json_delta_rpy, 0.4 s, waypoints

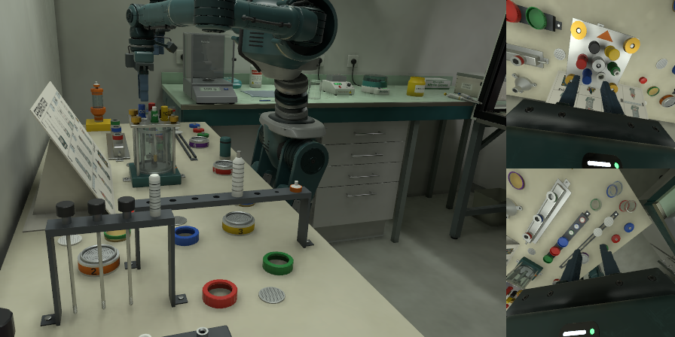R 359 -418 330, 0 0 -100, -53 -85 0, 34. L 464 86 244, 1 1 -100, -2 100 1, 40. Base. Camera 569 1323 449, -32 -89 -32, -95 32 5

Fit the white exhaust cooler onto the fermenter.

{"right": {"position": {"x": -0.1, "y": 0.3, "z": -0.2}}, "left": {"position": {"x": -39.8, "y": 145.1, "z": 16.4}, "rotation": {"roll": -0.3, "pitch": -0.2, "yaw": 22.0}}}
